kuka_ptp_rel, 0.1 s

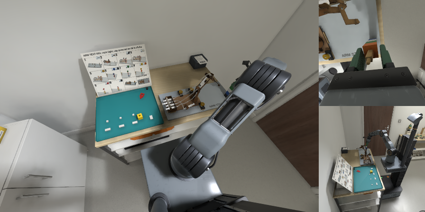R joints 64 40 77 24 55 -76, 365 -493 148, 37 0 -93, -1 -100 0, 40. Torso joints 466. Base. Camera 8 145 682, 54 -17 -82, -30 -95 0

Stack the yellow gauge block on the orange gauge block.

PTP_REL {A1 1.07, A2 -1.29, A3 1.64, A4 0.22, A5 0.05, A6 -1.25}
